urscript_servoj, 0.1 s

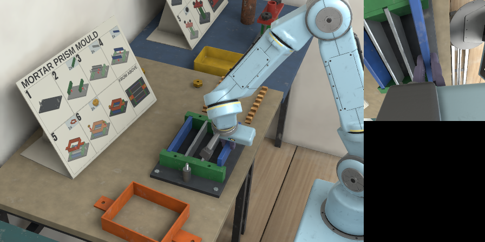R joints 22 21 37 129 -60 57 123, 427 -11 869, 0 -34 -94, -100 0 0, 12. Torso joints 413. Camera 102 1130 1893, 29 -72 -63, -92 -39 2
servoj([0.3909, 0.3713, 0.6456, 2.2483, -1.0436, 0.9910, 2.1391])
rq_move(214)
set_torso([0.413])

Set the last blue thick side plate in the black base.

servoj([0.3819, 0.3787, 0.6391, 2.2552, -1.0537, 0.9829, 2.1585])
rq_move(255)
